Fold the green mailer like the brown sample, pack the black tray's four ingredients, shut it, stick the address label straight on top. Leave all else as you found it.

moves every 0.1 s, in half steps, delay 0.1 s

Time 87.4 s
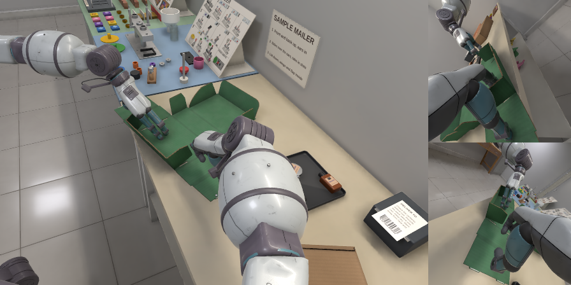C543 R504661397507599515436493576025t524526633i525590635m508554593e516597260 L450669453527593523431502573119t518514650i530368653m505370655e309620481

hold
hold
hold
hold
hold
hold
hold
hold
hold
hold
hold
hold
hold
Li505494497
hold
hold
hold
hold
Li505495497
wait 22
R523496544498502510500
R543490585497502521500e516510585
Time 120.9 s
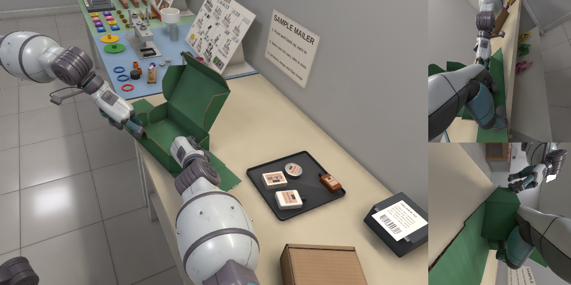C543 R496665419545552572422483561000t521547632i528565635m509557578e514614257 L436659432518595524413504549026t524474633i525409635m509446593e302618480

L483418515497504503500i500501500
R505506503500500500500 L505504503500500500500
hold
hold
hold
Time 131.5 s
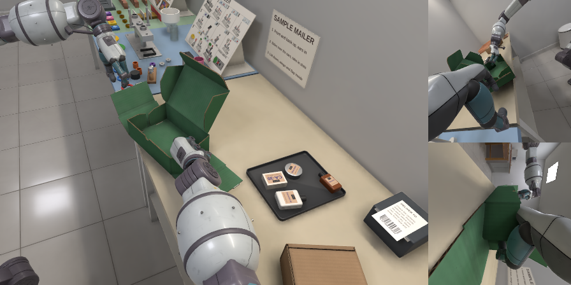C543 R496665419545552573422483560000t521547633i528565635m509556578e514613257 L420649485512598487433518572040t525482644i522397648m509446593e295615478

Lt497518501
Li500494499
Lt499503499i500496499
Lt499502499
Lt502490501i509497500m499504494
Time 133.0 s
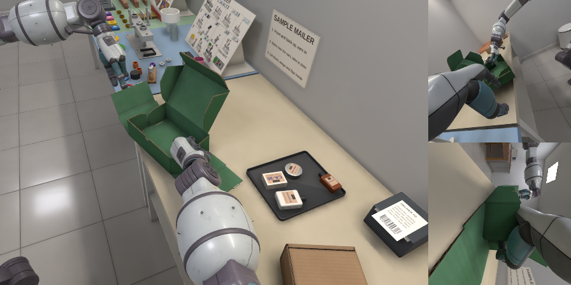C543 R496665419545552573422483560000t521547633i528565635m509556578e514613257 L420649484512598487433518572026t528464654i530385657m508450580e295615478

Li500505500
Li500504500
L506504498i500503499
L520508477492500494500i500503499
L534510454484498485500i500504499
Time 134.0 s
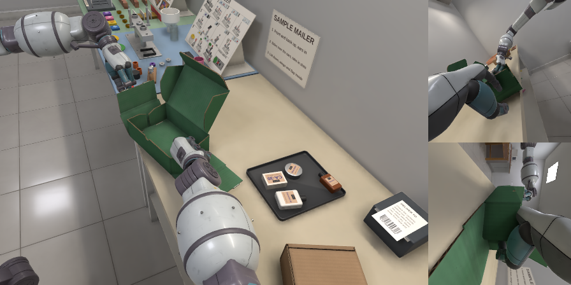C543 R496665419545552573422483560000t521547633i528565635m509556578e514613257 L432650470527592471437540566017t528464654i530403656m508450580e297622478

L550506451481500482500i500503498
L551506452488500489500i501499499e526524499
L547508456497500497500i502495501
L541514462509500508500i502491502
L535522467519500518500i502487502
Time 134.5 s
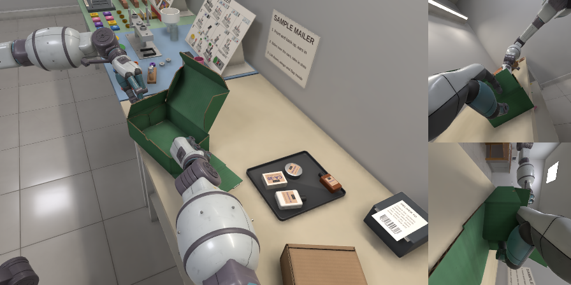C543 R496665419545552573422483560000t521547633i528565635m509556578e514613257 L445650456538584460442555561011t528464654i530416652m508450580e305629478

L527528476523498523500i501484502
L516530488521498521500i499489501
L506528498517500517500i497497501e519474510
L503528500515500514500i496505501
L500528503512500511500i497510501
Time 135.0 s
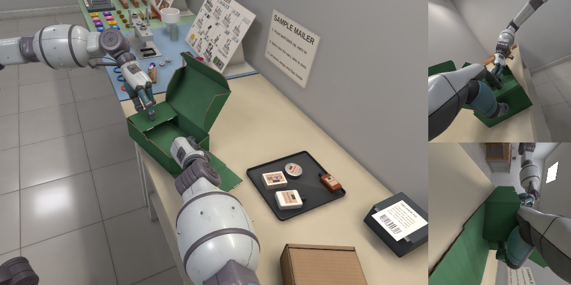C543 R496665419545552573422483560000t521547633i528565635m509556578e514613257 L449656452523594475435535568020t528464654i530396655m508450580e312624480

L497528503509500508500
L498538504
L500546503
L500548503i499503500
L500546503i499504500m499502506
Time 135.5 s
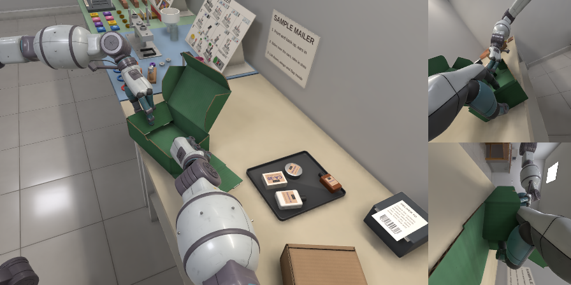C543 R496665419545552573422483560000t521547633i528565635m509556578e514613257 L448661452520596482434527570016t528464654i527405656m508449577e312624480

Li499505500m499501507
Lm499500509
Lm500500510
Lm501499510
L500544503497500505500i499505500m502500508
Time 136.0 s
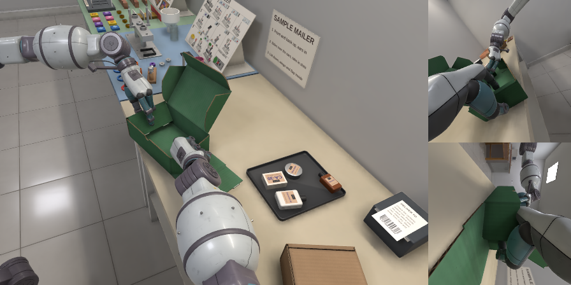C543 R496665419545552573422483560000t521547633i528565635m509556578e514613257 L448661452520596482434526570016t528464654i526407656m507448579e312624480

Lm502502506
Lt501487499i503498499m501504503
Lt502482498i504512499m499505499
Li504513500m497506497
Lt501483496i502512500m496506496
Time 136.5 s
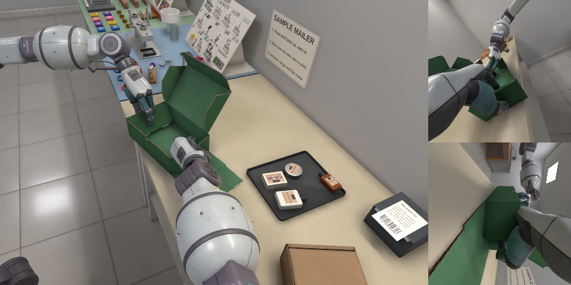C543 R496665419545552573422483560000t521547633i528565635m509556578e514613257 L448661452520596483434526570006t529457654i529412656m508450581e312624480

Lt499475492
L498542504t498473491m499504495
Lt495473491m502502496
Lt496473490m504501496
Lt496473490m504500497
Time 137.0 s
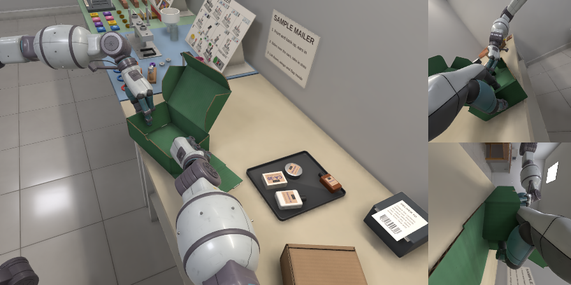C543 R496665419545552573422483560000t521547633i528565635m509556578e514613257 L448661452518597484434525571001t528455654i530415657m506451579e313623480

hold
hold
L501528502t494498499i499506499m499500507
L503516500t495486495i496519495m499497513
L504506499t497474489i498531489m499497509
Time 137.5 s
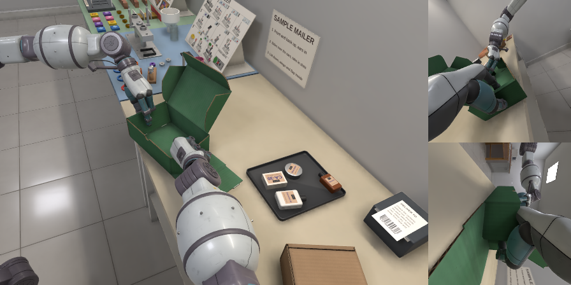C543 R496665419545552573422483560000t521547633i528565635m509556578e514613257 L448661453518597483434524571001t527454654i529415657m509449579e313623480

L506498500t501465484i502538484m500496503
L507496499t502465484i504532486m500498499e504492502
Li505527488m500499498
Lt502465483i503525489m500499497
Lt501466484
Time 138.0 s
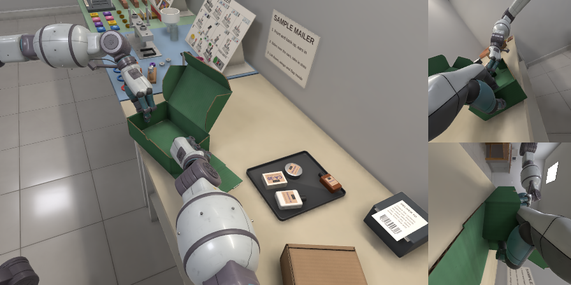C543 R496665419545551573422483560000t521547633i528565635m509556578e514613256 L448660453518597482433525570000t525452653i527428654m509445582e312622481

Lm500500498
hold
Rt505517491i503486490 Lt502470486i504523490m500500498
Rt505513493i503489493e485566489 Lt501476490i503516494
Rt504510495i501492495 Lt500482493i502510496
Rt504508496i501494496e482576486 Lt499485495i501507498
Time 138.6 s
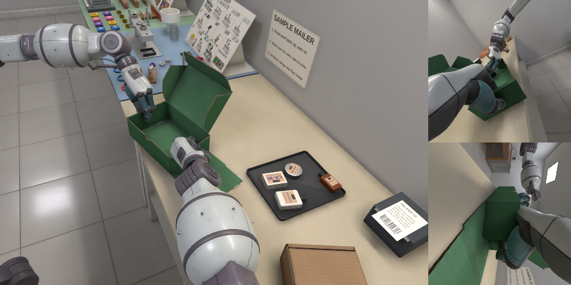C543 R496665419545551573422483560000t521547633i528565635m509556578e514615256 L448660452517597482433525570000t524451653i524427654m509444579e313622481

Rt504506497i501496497 Lt499488496i501505499
Rt504505498i501497498e480578486 Lt498489497i500504499
Rt503504498e477584486 Lt498491497i500503499
Ri500498499 Li500503499
Rt503504499e477576489 Lt498492497
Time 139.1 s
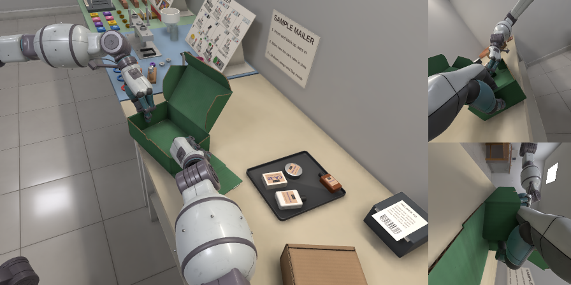C543 R496665419545551573421483560000t522546633i528565635m509556578e512622255 L448660453517597482433525570000t523452653i524426654m509444578e313622481

Re473584487 Li500502499
Rt503504499e474580488 Lt498493498m500501501
Ri500499499m500499501e474576491
Rt502503499m500499502e472574490 Lm500501502
Re471574491
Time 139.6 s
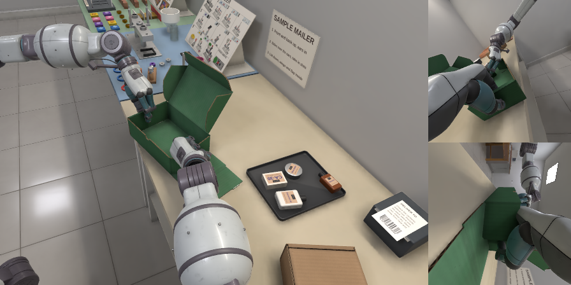C543 R496665419545551573421483559000t522546633i528565635m509556578e509632254 L448660452517597481433525570000t522452653i524425654m509445579e313622481

Rm500499502e469574492
Re468572494 Lt499493498i500502500m500500501
Rm500499502e466572495
Re465572496 Lm500500501
R505524503m500500502e463572498 Lm500500501
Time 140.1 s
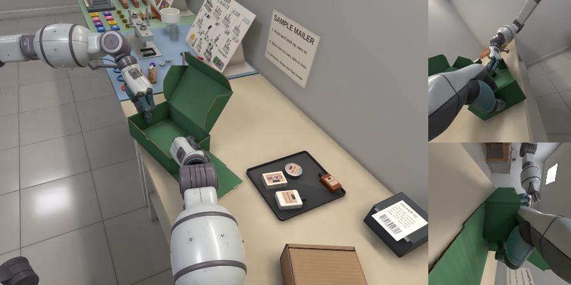C543 R496665419545551574421483559000t523546633i528565635m509556579e504644253 L448660452518597481433526570000t522452653i524424655m509445580e312622481

R507516502505502496500t501501500i500499500m500500501e477544499
R508506503500500500500t500499500i500501500m500501500e496510501 L503504500
R507504505492498507500 Lm500500501
R504504505483498517500t500499500 Lt500493498i501504499
R501502502479500524500t500499500i500501500m500499501 L500500500
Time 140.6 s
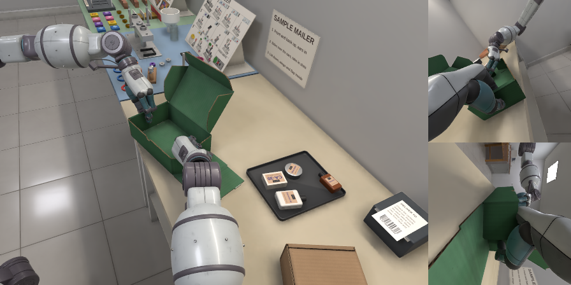C543 R497665419542556571422483560000t522545633i528566635m509556579e502650255 L448661452517597481433526570000t522451653i524424655m509445581e313622481

R501500502477500525500t500497500i499503500
R493474495485500516500t501493500i499508500m500499503
R484440488494500505500t501491500i498511500m500499504
R480426480494500502500t501489502i498513500m500498510
R485432473491500505500t501489502i499512500m500499509
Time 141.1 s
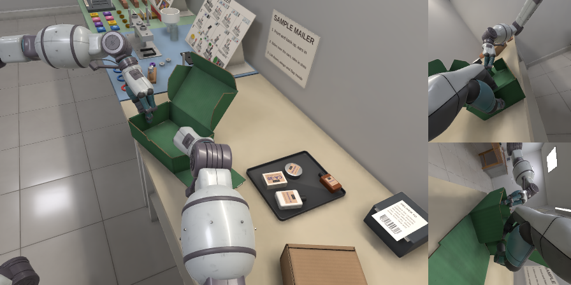C543 R494657417532572561425480563008t523537633i526576635m509555582e507643260 L448661453518597481433526570000t522450653i524424655m509445581e313622481

R498452467485502510500t501489501i499511500m500500508
R513472460476504518500t501493499i499508500
R519480454472506522500t500498498
R519482454470506521500
R519484454470504521500m500500501
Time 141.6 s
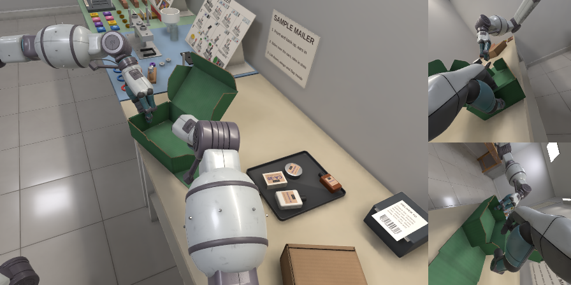C543 R494648407524585548429482568026t524525634i525590635m509554592e509636259 L448661453518597481433526570000t522450653i524424655m509445582e313622481

R519484454470504521500e510470499
R513490470479504516500e507476502
R506498489
R502502499
hold
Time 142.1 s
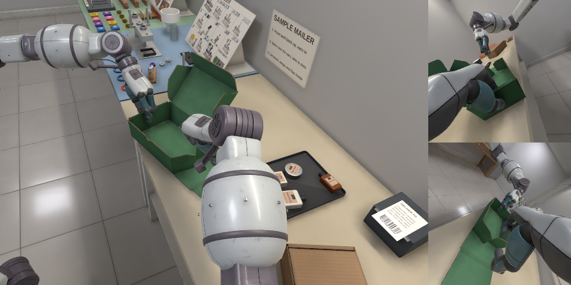C543 R498645397512595529434486573026t524526633i525590635m509554593e511629258 L448661452518597481433526570000t522450653i524424655m509445582e313622480

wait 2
R500500500
R499496498 L499498498
hold
R499498498 L497498500
hold
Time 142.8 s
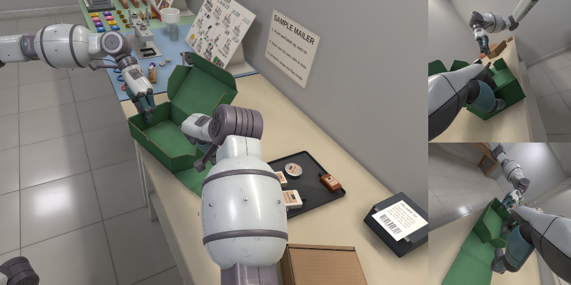C543 R497644397512595529434486573026t524526633i525590635m509554593e511629258 L448660452518597481433526570000t522450653i524424655m509445582e312622480

hold
L502510499
L502520499t501489496i501508498m500500501
L502522499t502482493i502515495
L500528500t502478491i503519493m500500499
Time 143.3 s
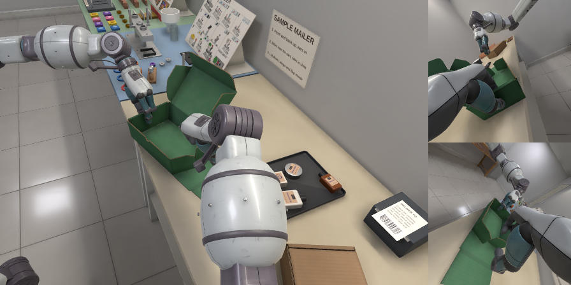C543 R497644397512595529434486573026t524526633i525590635m509554593e511629258 L448661452518597481433526570000t522449653i524424655m509445582e312623480

L500536500t502481493i503520493m500500498
L500542500
L500542500m500501498
hold
hold
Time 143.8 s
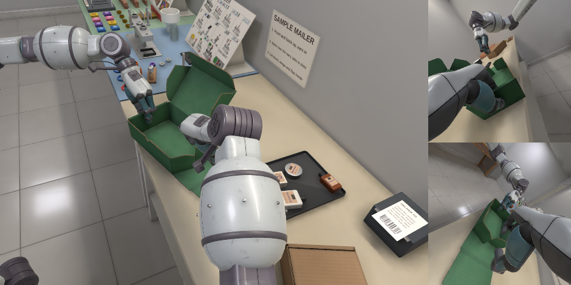C543 R497644396512595529434486573026t524526633i525590635m509554593e511629258 L448662452519596482434526570000t522449653i524425654m509443580e312624480

L502546499t501483493i503518494
L502552499t501485494i502515495
Lt501487496i502514496
Lt501488496i502512496
Lt501489497
Lt501490497i502511497
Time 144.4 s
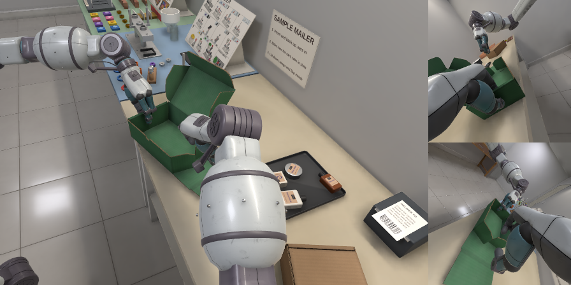C543 R497644396512595529434486573026t524526633i525590635m509554593e511629258 L448662453519596482434526570000t522449652i524424655m509442579e312624480

hold
Li501510497
Lt501488496i502513496m500502500
L503544497500500506500t502478491i504523491m500502501
L503538497501500507500t504470486i506531487m500502500
L503532497502500509500
L503528497
L503528497501500504500
Lm500501499
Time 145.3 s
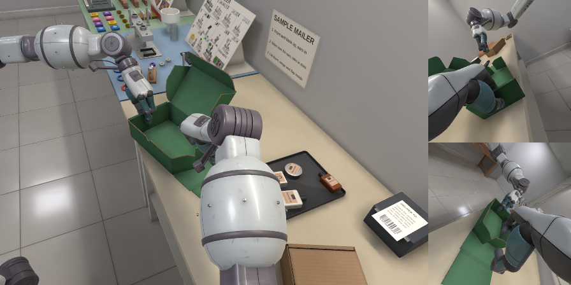C543 R497644397512595529434486573026t524526633i525590635m509554593e511629258 L448662452516597484433523570000t522448652i524425654m509443580e313623480

hold
L502528499498500504500
hold
R498506507498500501500
R477520531494498505500
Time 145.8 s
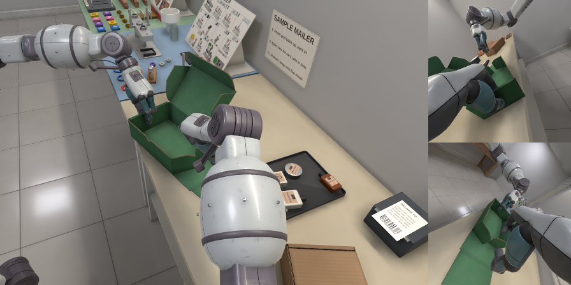C543 R497644397512595529434486573026t524526633i525590635m509554593e511629258 L448662452516598485433522571000t522448652i524425654m509443579e314623481

R457538557491498511500
R458562555491498508500
R471574536495500504500e497530530
R474558531e497522521 Le500504500
R466532537
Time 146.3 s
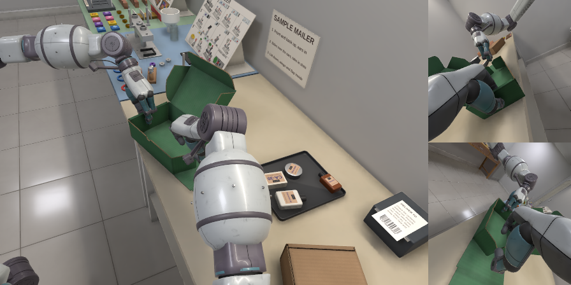C543 R488656407507597524434487574026t524526633i525590635m509554593e512636270 L448662452516598485433522571000t522448652i524425654m509443579e314623481

R460514546
R462506544
R489500518
R518494487
R532476469
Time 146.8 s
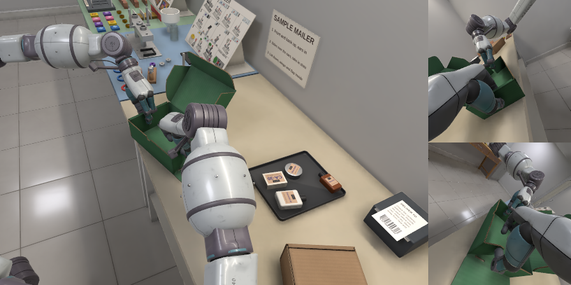C543 R479659415507597524434486574026t524526633i525590635m509554593e511640279 L448662452516598485433522571000t522448652i524425654m509443579e313622481

R535458467
R538444464
R544442459
R559456446e502464448
R567478436e496470435
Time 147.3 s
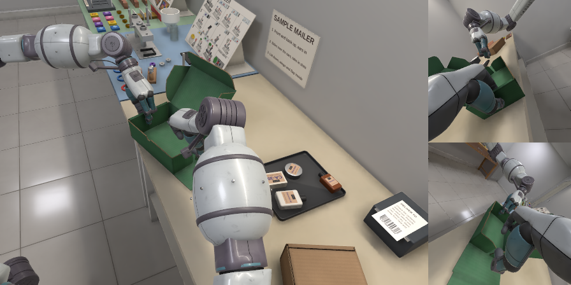C543 R490646404507597525434486573026t524526633i525590635m509554593e513631267 L448662452516598485433522571000t522448652i524425654m509443579e313622481

R547494456e494486454
Re498496486
hold
hold
hold
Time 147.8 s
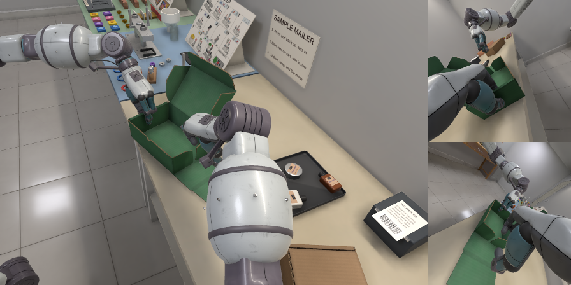C543 R498644396506597525434486574026t524526633i525590635m509554593e512629261 L448662452516598485433522571000t522448652i524425654m509443579e313622481

hold
R504504502
R505504503
hold
hold
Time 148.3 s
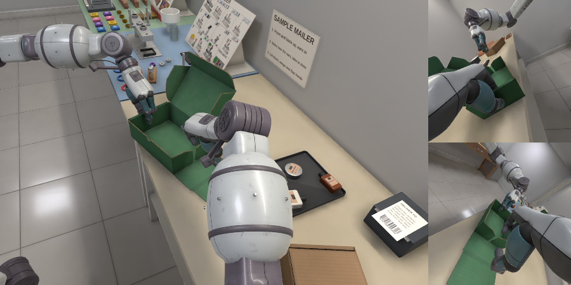C543 R498644396506597524434486574026t524526633i525590635m509554593e512629261 L448662452516598485433522571000t522448652i524425654m509443579e313622481

R503504503
hold
Re503490500
Re505472493
R503502503e508456488
Re508454488
Re506458489
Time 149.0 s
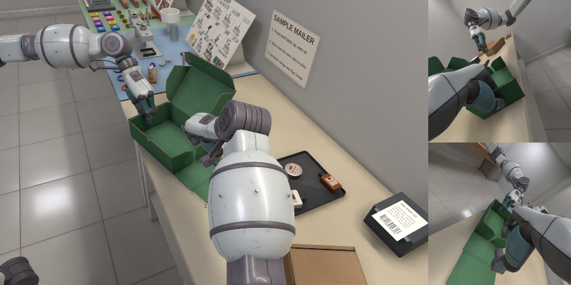C543 R498644396507597524434486574026t524526633i525590635m509554593e513622259 L448662452516598485433522571000t522448652i524425654m509443579e314622481

Re505460490
Re503460492
Re503458492
Re503462495
Re502466493
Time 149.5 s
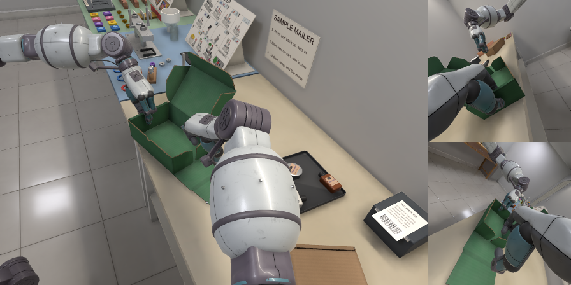C543 R498644396506597524434486574026t524526633i525590635m509554593e514613257 L448662452516598485433522571000t522448652i524425654m509443579e313622481

hold
hold
hold
hold
R530524479494496505500e498498491
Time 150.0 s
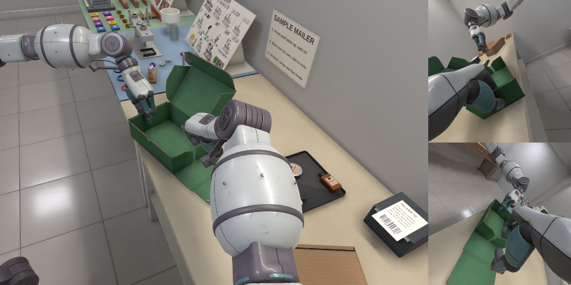C543 R498644396506597524434486574026t524526633i525590635m509554593e514608256 L448662452516598485433522571000t522448652i524425654m509443579e313622481

R560544456488494508500
R574552448488492511500
R568554453489492512500
R553568472490494516500
R537580491492496521500e502528517
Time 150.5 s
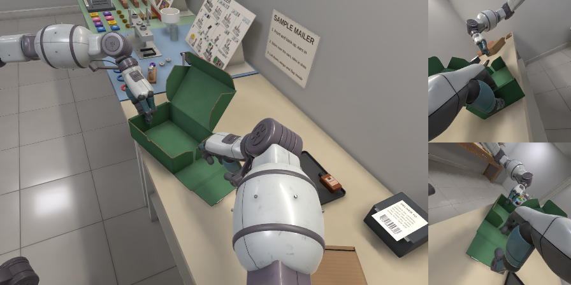C543 R513656384497599516431486571026t524526633i525590635m509554593e513613252 L448662452516598485433522571000t522448652i524425654m509443579e314622481

R521580503495498515500e502526520
R508568506498498507500e500524516
R500550506
R500530503
R501514504
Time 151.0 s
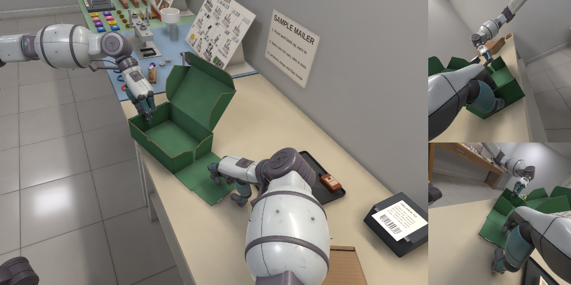C543 R515673384487598514431481570026t524526633i525590635m509554593e513618256 L448662452516598485433522571000t522448652i524425654m509443579e314622481

hold
hold
Rt501500501
hold
hold
R497504505t500500501
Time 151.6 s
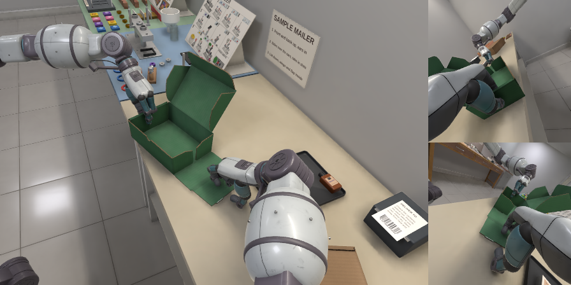C543 R515673384487598513431482570025t524526633i525590635m509554593e513618256 L448662452516598485433522571000t522448652i524425654m509443579e314622481

R491504511
R489504512
R492502512t500499501
R495498510
R498496504
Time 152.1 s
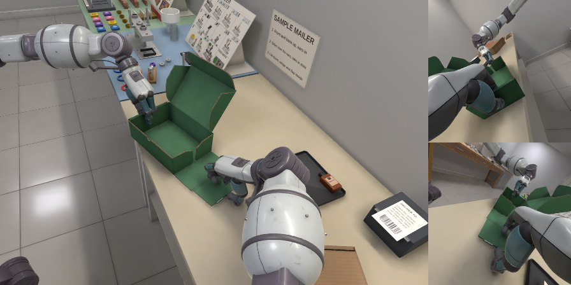C543 R513673386487598513431481570026t524526634i525590635m509554593e513619257 L448662452516598485433522571000t522448652i524425654m509443579e313622481

R503496500
R506500498t500500499
R509504498
R509506498
R504508499
